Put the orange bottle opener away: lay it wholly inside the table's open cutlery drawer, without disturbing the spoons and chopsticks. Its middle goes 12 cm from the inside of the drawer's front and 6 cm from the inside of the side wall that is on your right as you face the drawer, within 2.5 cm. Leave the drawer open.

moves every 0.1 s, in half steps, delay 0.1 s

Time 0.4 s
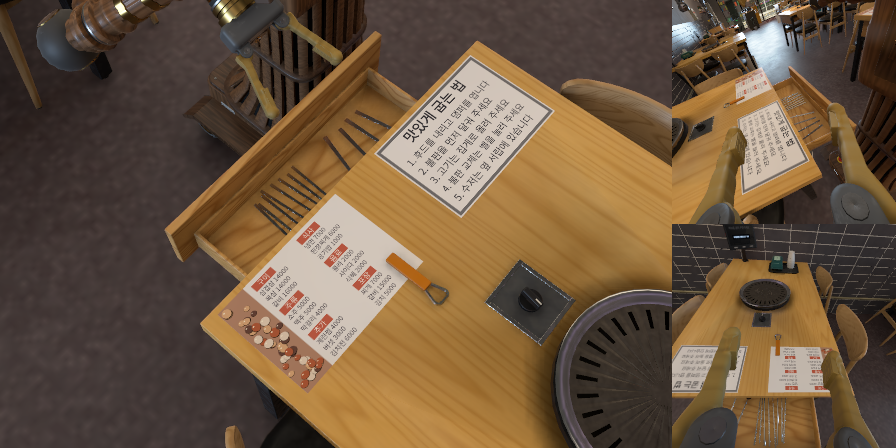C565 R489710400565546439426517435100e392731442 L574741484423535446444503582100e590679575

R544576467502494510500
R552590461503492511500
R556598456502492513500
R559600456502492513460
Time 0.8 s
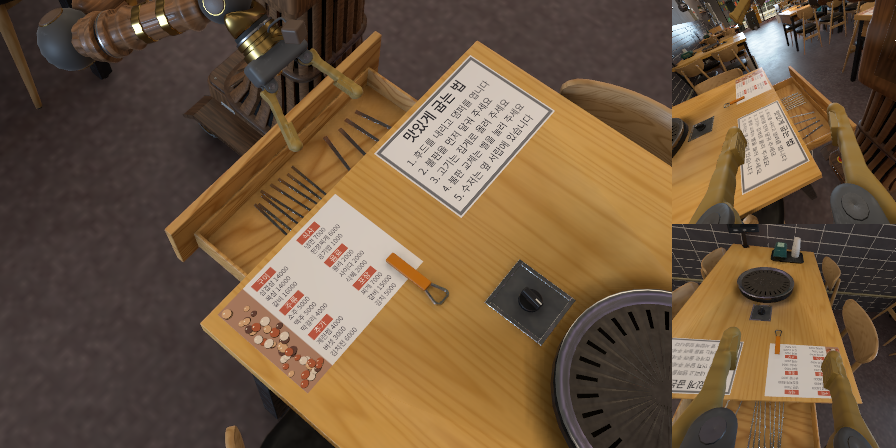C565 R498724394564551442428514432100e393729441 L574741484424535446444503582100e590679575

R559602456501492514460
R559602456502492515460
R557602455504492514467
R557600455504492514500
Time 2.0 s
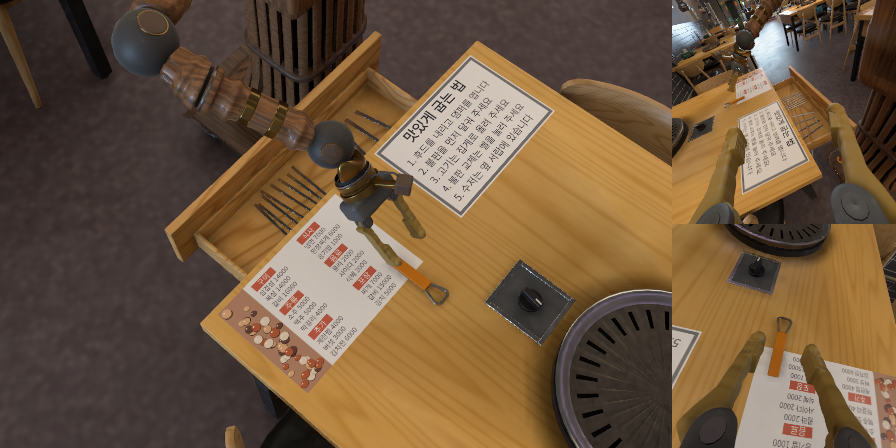C565 R529777369556568453435500424046e428709424 L574741484424535446443503582100e590679575

R532560480
R522542488
R513526495
hold
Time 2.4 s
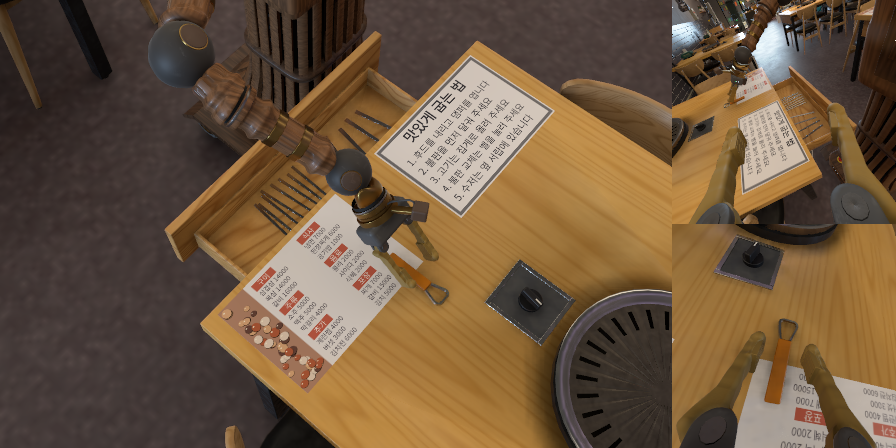C565 R535787365556569454436500423046e440713422 L574741484424535446443503582100e590679575

hold
hold
hold
hold
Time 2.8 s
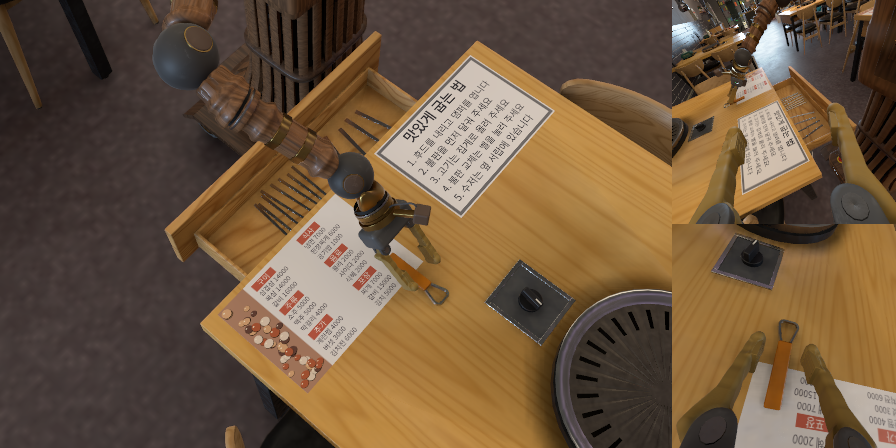C565 R535788364556568453436500423046e442714421 L574741484423535446444503582100e590679575

hold
R495500506
hold
hold
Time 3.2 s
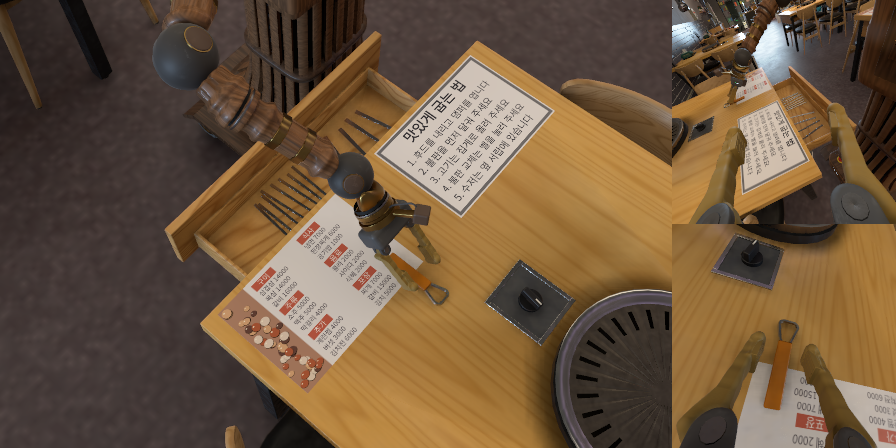C565 R535788364556568453436500423046e442714421 L574741484423535446444503583100e590679575

hold
R496500507500500500491
R496506507
R496510504
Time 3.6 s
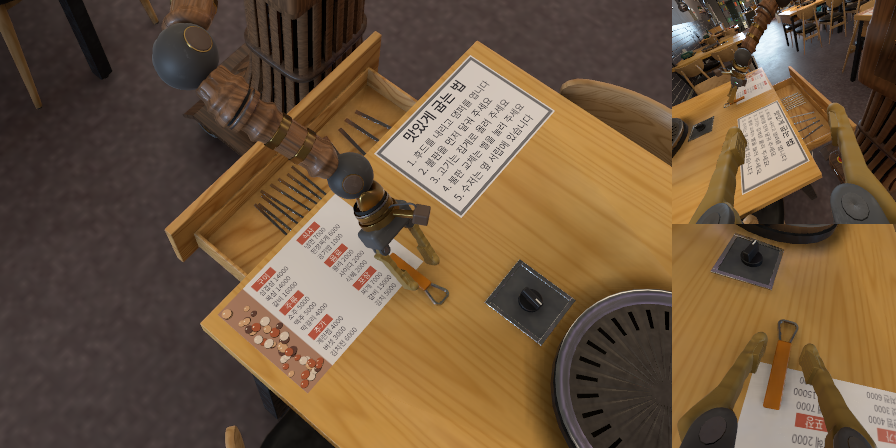C565 R535788364556568453436500423038e442714421 L574741484423535446444503583100e590679575

R497514503501502501500
R497514503
R497514503
R496514504
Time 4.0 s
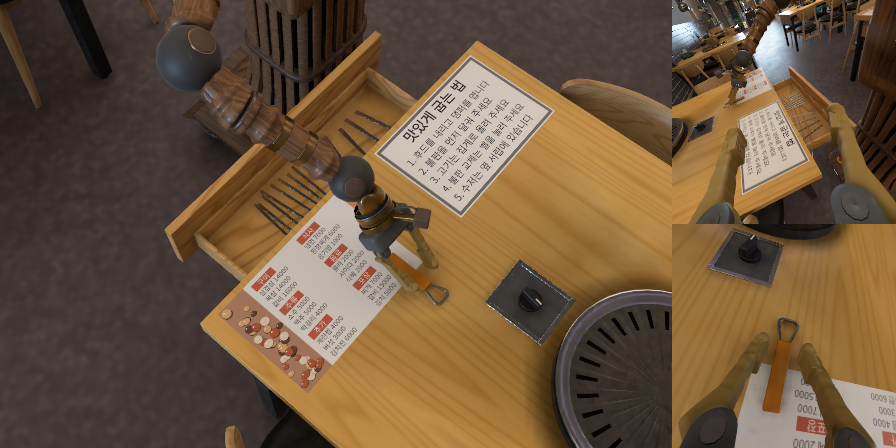C565 R535790364555569453435500424037e443714421 L574741484423535446444503582100e590679575

R496514507
R496516507
R496516507
R495516506
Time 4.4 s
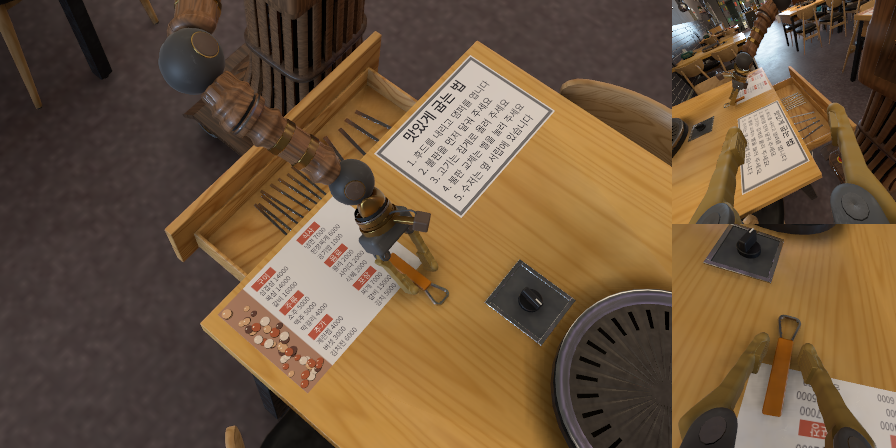C565 R535793363555569453435500424037e443716421 L574741484423535446444503582100e590679575

R496516507
R496502507
L497500500
hold
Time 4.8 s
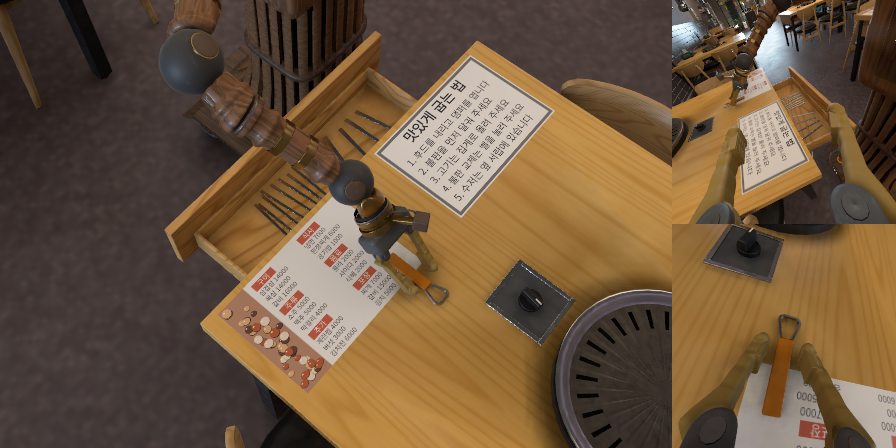C565 R535793363556569453435500424037e443717421 L574741484423535446444503582100e590679575

hold
L497498503
hold
R496502507500500500463
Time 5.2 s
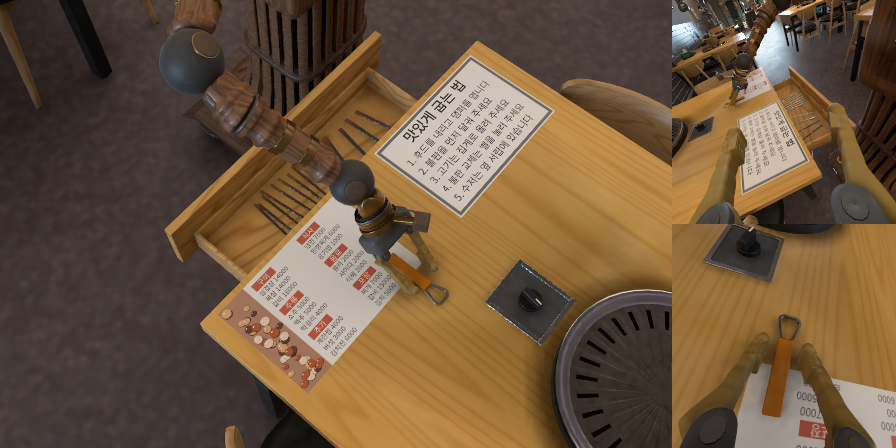C565 R535793363555569453435500424037e444716421 L574742484423535446444503583100e590679575

hold
hold
hold
R495500506
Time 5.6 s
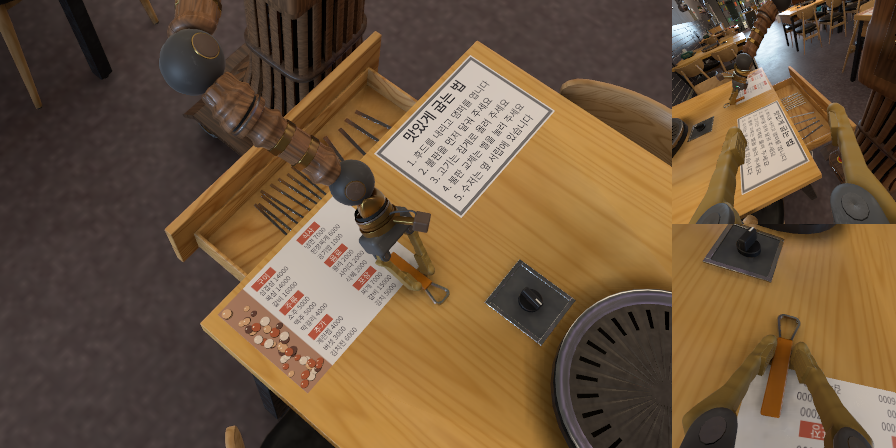C565 R535793363555569453435500424020e444716421 L574742484423535446444503583100e590679575

hold
R495496506
R496488507
R492472509
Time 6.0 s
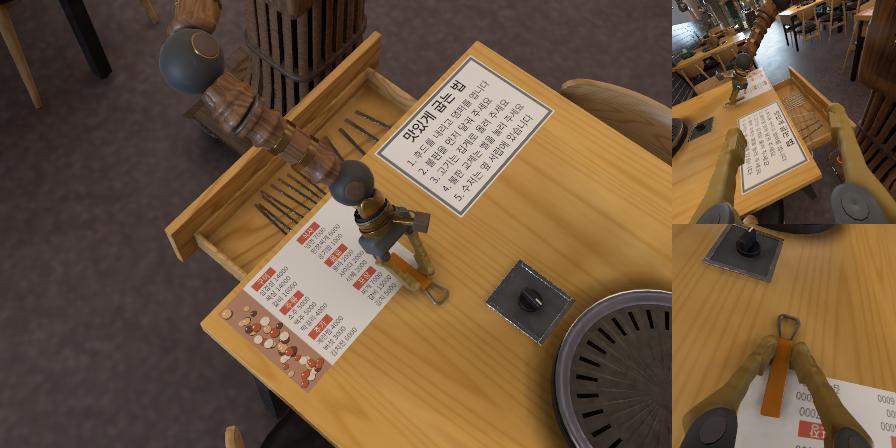C565 R535793363556569453435500424020e443716421 L574742484423535446444503582100e590679575

R485456511
R475446515
R468448517
R470460518500500500500
